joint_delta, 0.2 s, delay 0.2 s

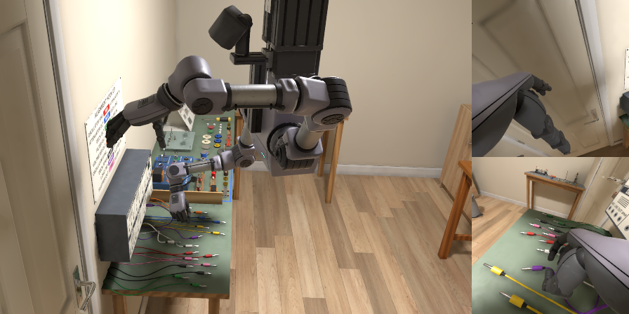R joints -7 25 91 63 -90 -64, 284 -310 883, -37 7 -93, 34 94 -6, 6, tips 16 31 108, 22 62 109, 5 43 74, -11 40 66, -27 37 59. L joints 0 138 86 -22 50 164, 503 367 1620, 13 -18 -98, -98 15 -16, 96, tips 15 12 123, 26 -105 124, 5 -106 125, -16 -106 122, -40 -102 103. Torso joints 655. Base. Camera 527 1375 2103, -23 -86 -47, -97 23 4

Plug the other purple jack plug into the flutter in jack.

R544427413407485232501t499500500i500500500m500501500r500500499l500500500 B500500500
